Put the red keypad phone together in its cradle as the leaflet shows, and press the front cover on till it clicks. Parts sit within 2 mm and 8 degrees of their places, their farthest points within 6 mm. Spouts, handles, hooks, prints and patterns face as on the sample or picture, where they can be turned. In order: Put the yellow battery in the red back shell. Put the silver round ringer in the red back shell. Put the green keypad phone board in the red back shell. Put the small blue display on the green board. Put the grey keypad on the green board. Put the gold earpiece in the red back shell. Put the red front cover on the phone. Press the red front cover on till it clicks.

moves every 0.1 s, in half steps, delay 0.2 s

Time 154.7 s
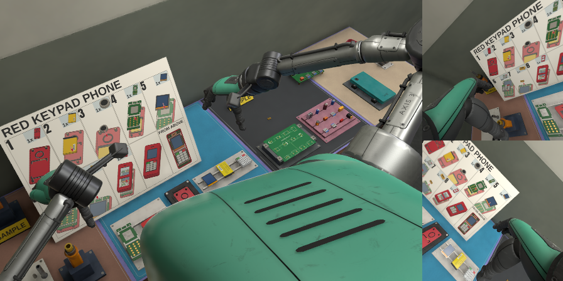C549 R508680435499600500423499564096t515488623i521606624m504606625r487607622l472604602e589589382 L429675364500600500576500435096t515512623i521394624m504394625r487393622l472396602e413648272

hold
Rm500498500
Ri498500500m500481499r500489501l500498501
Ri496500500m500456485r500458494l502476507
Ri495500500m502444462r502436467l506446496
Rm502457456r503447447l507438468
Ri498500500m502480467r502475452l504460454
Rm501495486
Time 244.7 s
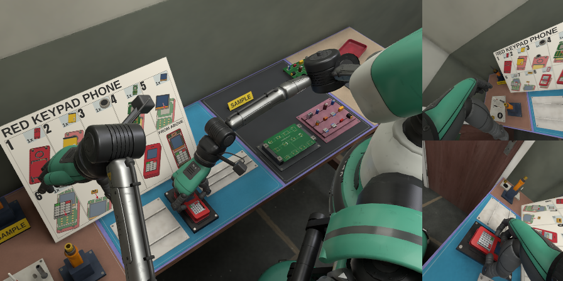C549 R488726398503600495420499440025t517519607i517574607m506545563r490542556l478541551e575665461 L445645354500600500591500459096t515512623i521394624m504394625r487393622l472396602e493636273

hold
hold
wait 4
R500500500
R497500497501500501500
R496500496504500501500
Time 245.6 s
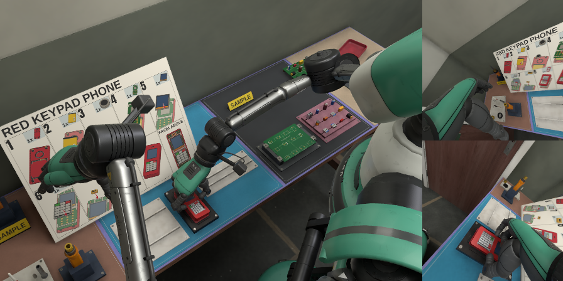C549 R488726398503600495420499440025t517519607i517574607m506545563r490543556l478541551e575665461 L445645354500600500591500459096t515512623i521394624m504394625r487393622l472396602e493636273

hold
R497500497504500496500
R497502497506500490500
R497502497510500485500
R497504497511500488500
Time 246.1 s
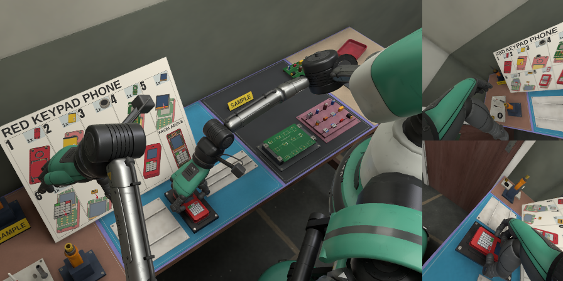C549 R488727398506600499420504440025t516519607i517574607m506545563r490543556l478541551e572665459 L445645354500600500591500459096t515512623i521394624m504394625r487393622l472396602e493636273

R499504499507500493500
R499504499
R500504500501500499500
R500504500
hold
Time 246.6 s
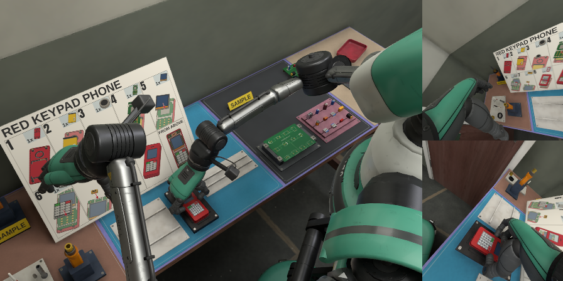C549 R488727398512599505420513441025t516519607i517574607m506545563r490543556l478541551e569664458 L445645354500600500591500459096t515512623i521394624m504394625r487393622l472396602e493636273

hold
Rt499503499i500497500
R500502500t501500500i500499500
R500498500t500499500i500501500
R500492500499500501500t500498500i500502500
R500488500496500507500t498497501i500503500
R501486501495500512500t499496502i499504501m500500501
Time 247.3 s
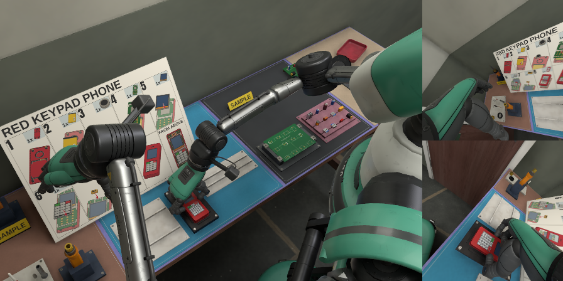C549 R488727398512599505420513441026t517518607i516574607m506545563r490543556l478541551e569664458 L445646354500600500591500459096t515512623i521394624m504394625r487393622l472396602e493636273

R503490500496502510500t499498501i499503502m500499505r500500503l501498503
Ri499502502m500499506r500498506l501498505
R500500500500500503500m500500506r500499504l500499504
Rm500500506r500498505l500500502
Rm500500505r500499504l500500502
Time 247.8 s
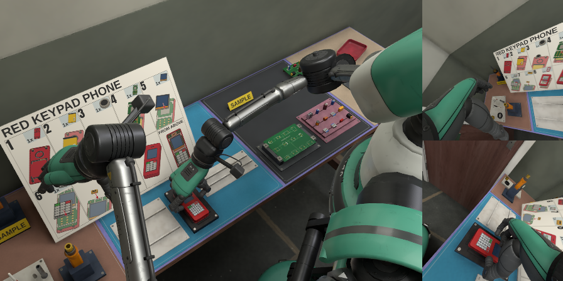C549 R488725398506600502419506441032t515515608i516579609m506544568r490542560l479539555e572664460 L445645354500600500591500459096t515512623i521394624m504394625r487393622l472396602e493636273

Rm500500504r500498503
Rt501502498i501498498r500499503l501499504
R501498501499500501500t501505498i501495499
R500498503497500503500
R500498503499500504500t500505499i500495500
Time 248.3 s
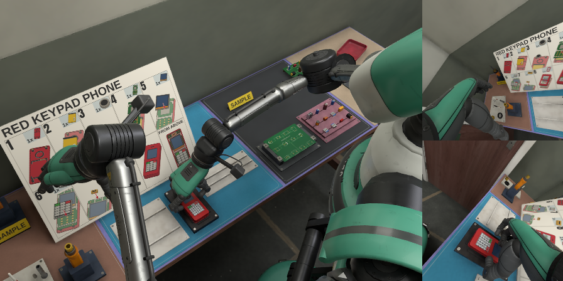C549 R488725398505600502419505441030t516516607i516578608m506544574r490540565l479539558e572664460 L445645354500600500591500459096t515512623i521394624m504394625r487393622l472396602e493636273

R499498501499500504500t500504500i500495500
R499500501499500504500t501503500
R500502503499500504500t501502500
R500506503
R500508500i501497499r500501499l500501499
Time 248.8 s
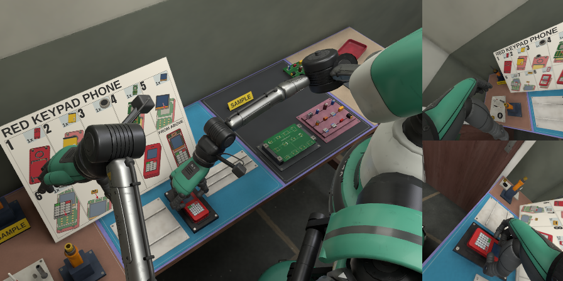C549 R487724398501600501419501441020t516522606i517570608m506544574r490540566l479539560e574664461 L445645354500600500591500459096t515512623i521394624m504394625r487393622l472396602e493636273

R501510499i500501500r500501500l500501500
R500510500t500501500i500501500
R500512500
R500516500
R501520501
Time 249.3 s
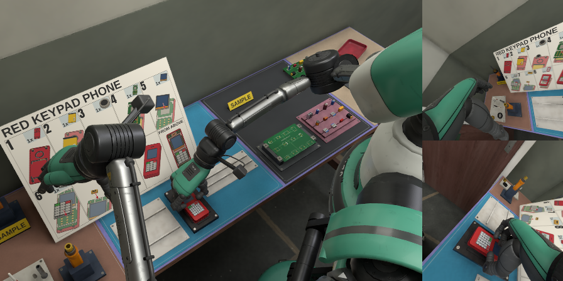C549 R487726398500600500419500441018t517523606i517569606m506544574r490541566l479540559e574665460 L445645354500600500591500459096t515512623i521394624m504394625r487393622l472396602e493636273

R500522500t500500501i499503502
R500526500i499503503
R501530501
R501536501t500500502i499504504r500499500
R501540501500500497500i499505504
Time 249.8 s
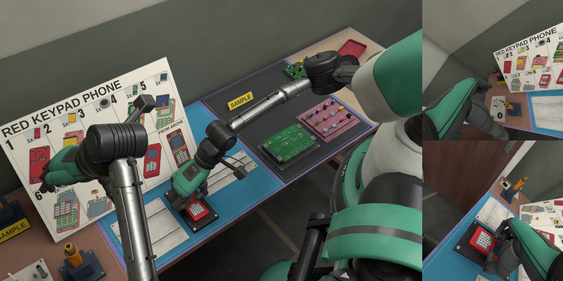C549 R487727398499600500419499441017t517524605i517569606m506544574r490541566l479540560e574666460 L446645354500600500591500459096t515512623i521394624m504394625r487393622l472396602e493636273

R494502500500500500500
R499502501500500497500t500499503i499506505
Ri499506504
hold
Ri498505503
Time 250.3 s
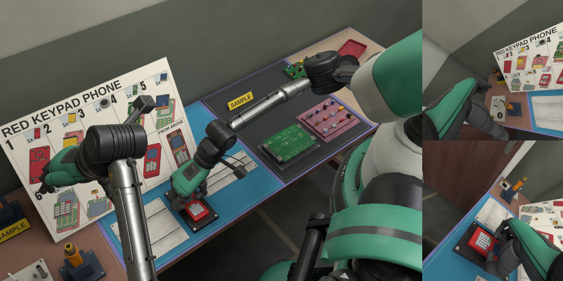C549 R487726398500600499419499441018t517524607i517570608m506544574r490540566l479540560e574665460 L445646354500600500591500459096t515512623i521394624m504394625r487393622l472396602e493636273

Ri498505503
Rt500499500
R501498501t499493501i498512502
R503484503503500497500t498488504i497520506
R504464501t497484511i497526512
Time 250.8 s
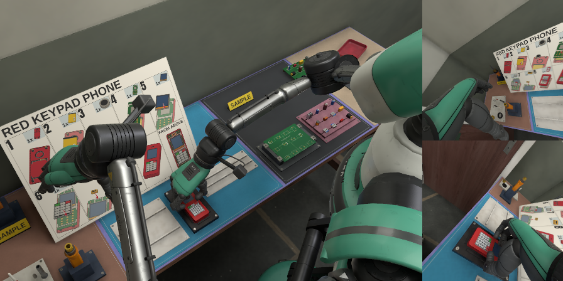C549 R487726398499600499419499441018t517523607i517570608m506544574r490540566l479540560e575665460 L445645354500600500591500459096t515512623i521394624m504394625r487393622l472396602e493636273

R506446500t499485515i500512514
R514438502t501485513i501504510
R524434506t501491507i501499505
R529442507t502496502
R532456507t500498500
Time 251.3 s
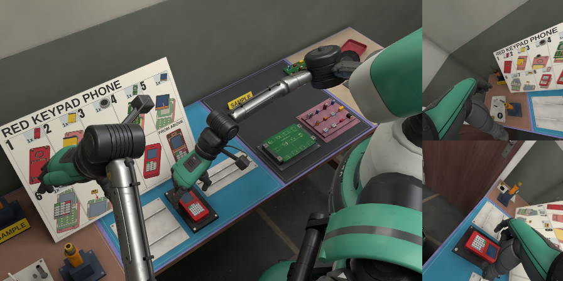C549 R490714399500600500419500441053t515501624i515595625m506544574r490540566l479540560e576661464 L445645354500600500591500459096t515512623i521394624m504394625r487393622l472396602e493636273

R527470506t499499500
R519480503
R511490502
hold
hold
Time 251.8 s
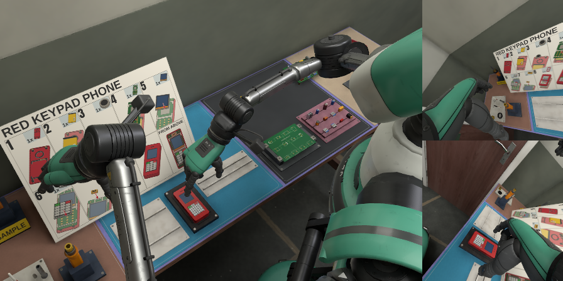C549 R496704400500600500419500441057t515498625i514595626m506544574r490540566l479540560e581657468 L445645354500600500591500459096t515512623i521394624m504394625r487393622l472396602e493636273

L500500500
hold
hold
hold
hold
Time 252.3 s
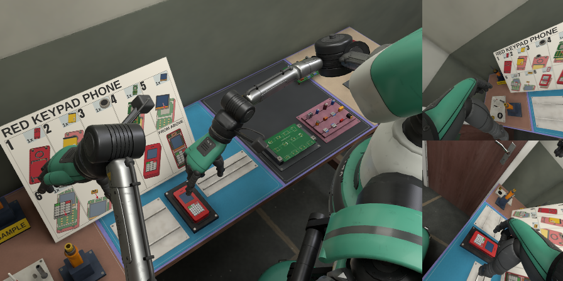C549 R497704400500600500419501441056t515498625i514595626m506544574r490540566l479540560e581657468 L445646354500600500591500459096t515512623i521394624m504394625r487393622l472396602e493636273

hold
hold
hold
hold
hold
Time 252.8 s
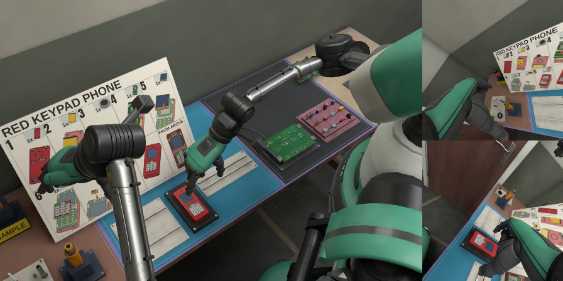C549 R497704400500600500419501441056t515498625i514595626m506544574r490540566l479540560e581657468 L445646354500600500591500459096t515512623i521394624m504394625r487393622l472396602e493636273

done
